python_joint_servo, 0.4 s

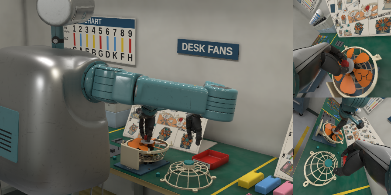R joints 83 64 -86 107 96 -50 -25, 472 -237 967, 0 -1 -100, 48 88 0, 31, tips 15 15 124, 15 79 126, 6 44 74. L joints 79 -5 -92 71 50 -113 138, 492 10 914, 0 -1 -100, -43 -90 1, 19, tips 14 -28 124, 24 -62 125, 6 -62 125. Torso joints 331. Base. Camera -754 -1112 1478, 72 65 -23, 67 -74 1
right.servo_j([1.441, 1.122, -1.497, 1.860, 1.683, -0.865, -0.432])
right.gripper.move(0.031)
right.move_thumb(0.015, 0.015, 0.124)
right.move_index(0.015, 0.079, 0.126)
right.move_middle(0.006, 0.044, 0.074)
left.servo_j([1.386, -0.083, -1.598, 1.241, 0.880, -1.967, 2.408])
left.gripper.move(0.019)
left.move_thumb(0.014, -0.028, 0.124)
left.move_index(0.024, -0.062, 0.125)
left.move_middle(0.006, -0.062, 0.125)
torso.move(0.331)
base.move(0.000, 0.000, 0.000)

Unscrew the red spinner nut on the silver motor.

right.servo_j([1.440, 1.121, -1.498, 1.859, 1.682, -0.864, -0.432])
right.move_thumb(0.014, 0.014, 0.124)
right.move_index(0.016, 0.079, 0.126)
left.servo_j([1.413, -0.264, -1.602, 0.795, 1.110, -2.017, 2.723])
left.gripper.move(0.004)
left.move_thumb(0.019, -0.047, 0.118)
left.move_index(0.022, -0.052, 0.122)
left.move_middle(0.006, -0.055, 0.122)
torso.move(0.332)
